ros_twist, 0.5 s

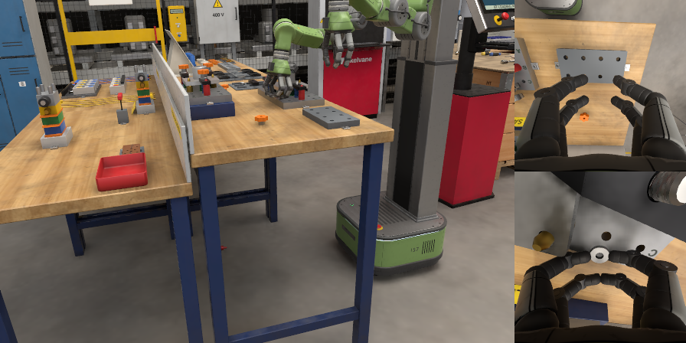R 634 106 909, 20 8 -98, -38 93 0, 22, tips 18 -19 130, 18 19 130, -18 6 130, -18 -7 130. L 529 414 1070, 0 0 -100, 0 100 0, 36, tips 18 26 147, 18 -26 147, -18 -26 147, -18 26 147. Base. Camera 1121 1596 1225, -24 -90 -37, -96 27 -4

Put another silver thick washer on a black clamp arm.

right_twist: {linear: {x: 0.000, y: -0.001, z: 0.024}, angular: {x: 0.00, y: 0.00, z: 0.00}}
right_gripper: {position: 0.007}
right_thumb: {thumb_x: 0.000, thumb_y: 0.006, thumb_z: -0.002}
right_index: {index_x: 0.000, index_y: -0.011, index_z: -0.005}
right_middle: {middle_x: 0.000, middle_y: -0.012, middle_z: -0.005}
right_ring: {ring_x: 0.000, ring_y: 0.012, ring_z: -0.005}
left_twist: {linear: {x: 0.000, y: 0.000, z: 0.000}, angular: {x: 0.00, y: 0.00, z: 0.00}}
left_gripper: {position: 0.036}
left_thumb: {thumb_x: 0.000, thumb_y: 0.000, thumb_z: 0.000}
left_index: {index_x: 0.000, index_y: 0.000, index_z: 0.000}
left_middle: {middle_x: 0.000, middle_y: 0.000, middle_z: 0.000}
left_ring: {ring_x: 0.000, ring_y: 0.000, ring_z: 0.000}
cmd_vel: {linear: {x: 0.000, y: 0.000}, angular: {z: 0.000}}
